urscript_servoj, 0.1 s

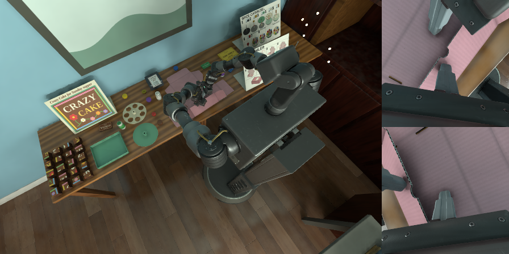R joints 69 10 -119 53 -32 16 66, 583 -80 18, 2 41 -91, 97 -22 -8, 0. L joints 70 2 -113 67 -45 -8 87, 520 -20 41, 8 -26 -96, -93 -38 2, 0. Torso joints 882. Base. Camera -62 404 1219, 36 -19 -91, -58 -81 -6
servoj([1.2084, 0.1742, -2.0764, 0.9260, -0.5668, 0.2823, 1.1517]) # right
rq_move(255) # right
servoj([1.2253, 0.0276, -1.9677, 1.1776, -0.7930, -0.1345, 1.5246]) # left
rq_move(255) # left
set_torso([0.882])
set_base([0.000, 0.000, 0.0000])

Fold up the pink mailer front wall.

servoj([1.1954, 0.1565, -2.0853, 0.8884, -0.5736, 0.3105, 1.1480]) # right
servoj([1.2328, 0.0417, -1.9563, 1.2174, -0.8095, -0.1585, 1.5488]) # left
set_torso([0.881])
set_base([0.000, 0.000, -0.0002])
